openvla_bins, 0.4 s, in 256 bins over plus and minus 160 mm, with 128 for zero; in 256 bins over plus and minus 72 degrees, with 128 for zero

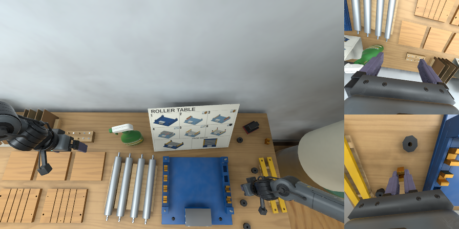R 373 369 853, -1 36 93, -98 20 -9, 17. L -390 131 648, 0 37 93, -100 0 0, 94. Base. Head 0 69. Camera 963, 0 -36 -93

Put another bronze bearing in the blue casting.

107 104 92 128 130 134 23 128 128 128 128 128 128 255 128 128 128 128 128
